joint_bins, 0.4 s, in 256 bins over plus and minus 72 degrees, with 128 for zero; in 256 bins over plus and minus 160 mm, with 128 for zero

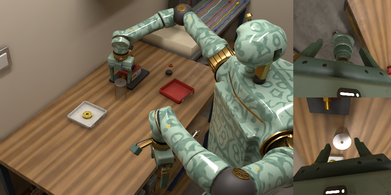R joints -31 105 16 91 -99 79 100, 415 -543 114, 1 1 -100, -89 45 -1, 70. L joints 124 31 -106 115 138 -94 108, 399 101 237, 0 0 -100, 0 -100 0, 110. Torso joints 334. Base. Camera 628 762 1118, -20 -74 -64, -97 22 4

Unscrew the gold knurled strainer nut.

169 119 107 120 113 158 150 163 128 128 128 128 128 128 128 255 128 128 128 128
